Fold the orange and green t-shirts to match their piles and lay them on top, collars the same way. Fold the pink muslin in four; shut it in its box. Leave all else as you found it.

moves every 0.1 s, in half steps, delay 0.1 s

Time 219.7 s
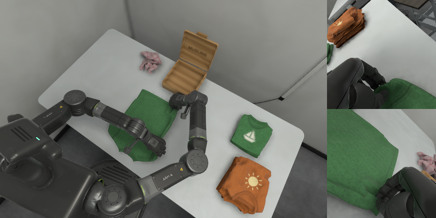C566 R519759366500600500415500553000t515546621i519557626m503553624r488551622l472553609e532703281 L492756305500600500414500551000t517455621i522440625m504442625r487446622l473444609e400706351

R484486507i501481492r500499500 L470478514m501509496l500501500
R482488508t504523488m501493497 L465484517i497518493r500501500
R480490508i499480492l500499500 L463486518
R482494508i496481492r500499500 L463488518
R482498508 L465498519
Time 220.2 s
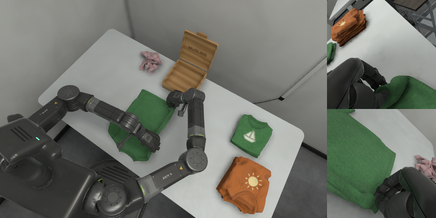C566 R515756369500600500415500553000t515548621i520557626m504552624r488550622l472552609e531703283 L484752309499600500414500551000t517455621i522440626m505442625r487447622l473445609e393704356

R482504508i501480492 L465508519t502478489
R482506508 L465512519e466502515
R484506509 L465512517
R487506505t502522488l500499500 L472516514m500509496
R489510504m500494497 L479520510
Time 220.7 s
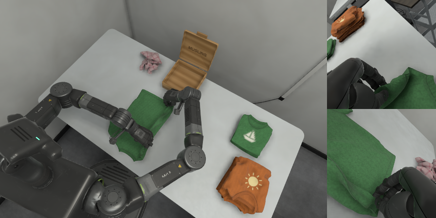C566 R511758371500600500415500553000t518548621i526556626m504552624r488549622l472552609e529704285 L475754314499600500414500551000t517454621i521439626m505442625r487447622l473445609e384705359

R489510502 L482520508i498519492
R491508502r500499500 L484516507
Rm501494497
hold
R498498500
